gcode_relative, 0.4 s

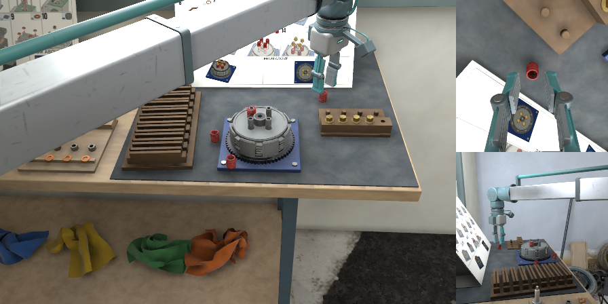R 822 -645 49, 0 0 -100, -70 71 0, 31. Base. Camera -12 -528 581, 74 10 -66, 9 -99 -5

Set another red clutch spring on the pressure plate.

G91 G1 X-0.5 Y0.1 Z-20.4
